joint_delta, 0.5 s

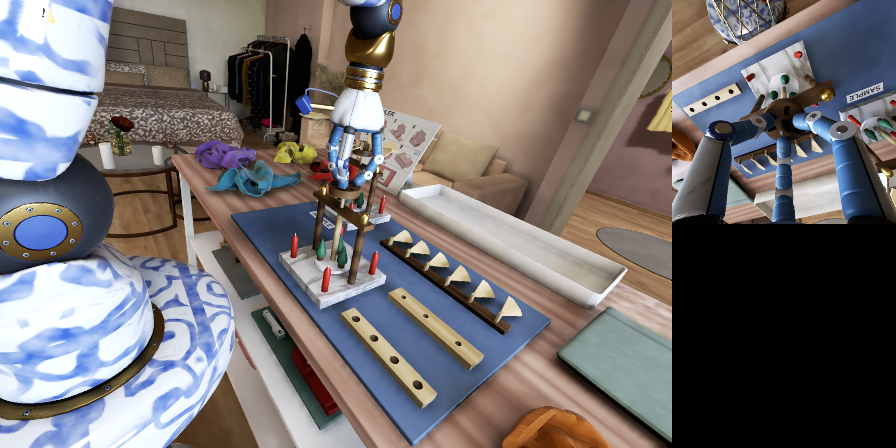R joints -13 11 -1 105 1 64 -27, 459 87 227, 0 1 -100, 78 62 1, 25, tips 0 -21 146, 18 10 146, -18 10 146. Torso joints 527. Base. Camera 129 -324 408, 54 70 -47, 82 -55 14

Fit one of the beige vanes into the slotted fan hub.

R503520500409500572498502t500500500i501501500m499501500
